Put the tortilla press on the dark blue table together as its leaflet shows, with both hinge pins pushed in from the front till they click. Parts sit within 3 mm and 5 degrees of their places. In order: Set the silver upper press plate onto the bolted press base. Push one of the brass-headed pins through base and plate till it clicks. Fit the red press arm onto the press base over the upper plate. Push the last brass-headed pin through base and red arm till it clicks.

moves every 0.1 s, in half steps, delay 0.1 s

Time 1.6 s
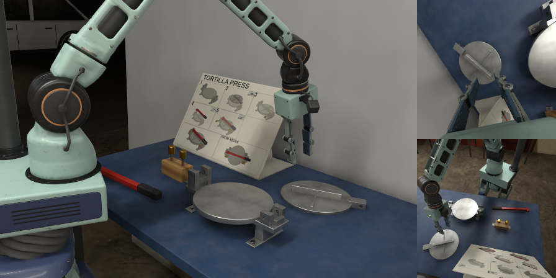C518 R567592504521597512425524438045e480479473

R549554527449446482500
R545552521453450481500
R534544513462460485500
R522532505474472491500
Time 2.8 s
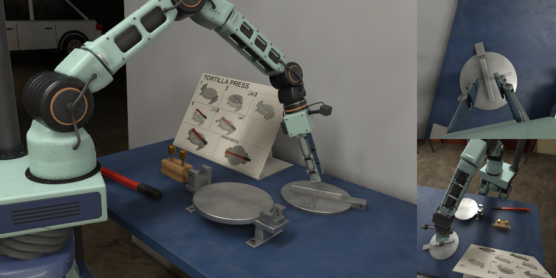C518 R580608509536592485462500408044e486497492

R522546493502502498500
R518538493502500498500
R512524496
R506512498
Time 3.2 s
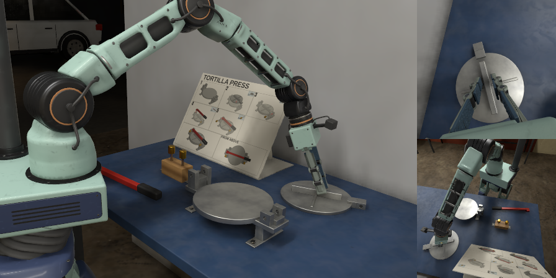C518 R583616507536592486461501408027e490503493

R502504500
hold
R498500500500500500472
hold
hold
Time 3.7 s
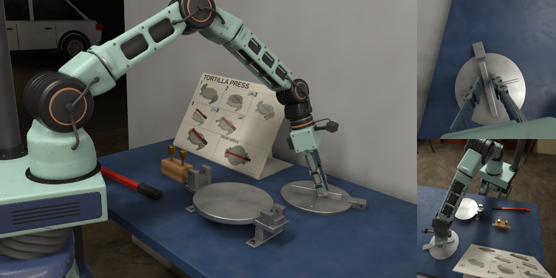C518 R584617507536592486462501408025e490503493

hold
hold
hold
hold
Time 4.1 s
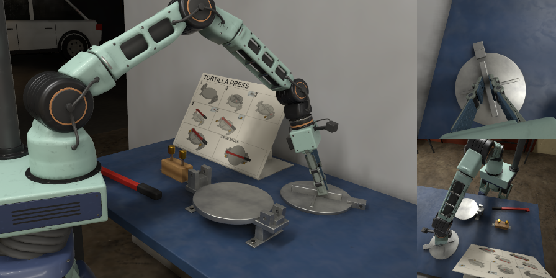C518 R584617507536592486462501408015e490503493

hold
R500490500
R498476498
R488442490500504500500
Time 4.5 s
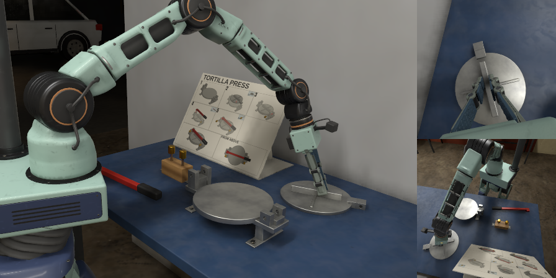C518 R583616507536592485461500408015e490502493

R471410483500510498500
R439404466500514498500
R414418449500516500500
R402436439500518502500
